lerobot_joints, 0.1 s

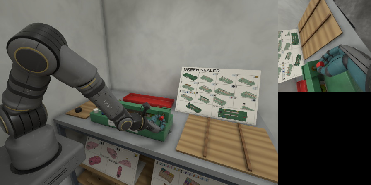R joints 97 36 44 130 -26 -30 120, 419 -327 98, 100 -3 -2, -3 -62 -78, 10, tips 13 28 104, 20 51 105, 6 49 104. Torso joints 557. Base. Camera -125 -499 437, 84 43 -34, 44 -90 -3
{"j1.pos": 97.0, "j2.pos": 36.0, "j3.pos": 44.3, "j4.pos": 129.9, "j5.pos": -25.9, "j6.pos": -29.8, "j7.pos": 120.3, "grip.pos": 12, "thumb_x.pos": 12.9, "thumb_y.pos": 28.0, "thumb_z.pos": 104.3, "index_x.pos": 20.3, "index_y.pos": 51.3, "index_z.pos": 105.2, "middle_x.pos": 5.5, "middle_y.pos": 49.0, "middle_z.pos": 104.5, "t1.pos": 557.3, "forward.pos": 0.0, "left.pos": 0.0, "turn_left.pos": 0.0}

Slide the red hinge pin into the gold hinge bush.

{"j1.pos": 96.9, "j2.pos": 36.2, "j3.pos": 44.3, "j4.pos": 129.8, "j5.pos": -25.9, "j6.pos": -29.8, "j7.pos": 120.3, "grip.pos": 13, "thumb_x.pos": 12.9, "thumb_y.pos": 27.0, "thumb_z.pos": 104.3, "index_x.pos": 20.3, "index_y.pos": 52.3, "index_z.pos": 105.2, "middle_x.pos": 5.5, "middle_y.pos": 50.0, "middle_z.pos": 104.5, "t1.pos": 557.3, "forward.pos": 0.0, "left.pos": -0.1, "turn_left.pos": 0.0}
